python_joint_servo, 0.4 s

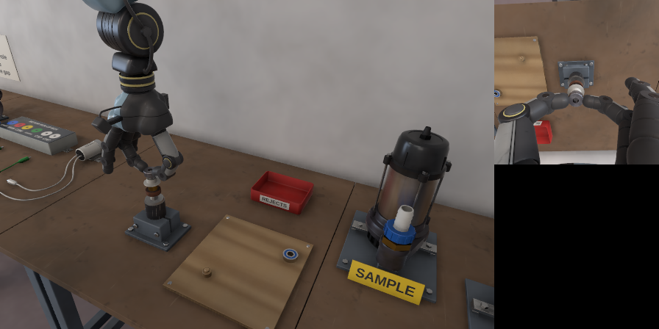R joints 12 19 -1 135 1 27 -102, 492 -103 917, 0 0 -100, 3 100 0, 21, tips 0 -24 157, 30 95 176, 0 20 159, -30 94 176. Torso joints 488. Camera 83 -557 1274, 76 42 -50, 50 -87 3
arm.servo_j([0.211, 0.326, -0.023, 2.355, 0.009, 0.464, -1.778])
arm.gripper.move(0.021)
arm.move_thumb(0.000, -0.024, 0.157)
arm.move_index(0.030, 0.095, 0.176)
arm.move_middle(0.000, 0.020, 0.159)
arm.move_ring(-0.030, 0.094, 0.176)
torso.move(0.488)

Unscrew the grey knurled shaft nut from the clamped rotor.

arm.servo_j([0.369, 0.326, 0.148, 2.359, -0.110, 0.463, -2.443])
arm.gripper.move(0.006)
arm.move_thumb(0.000, -0.015, 0.153)
arm.move_middle(0.000, 0.006, 0.153)
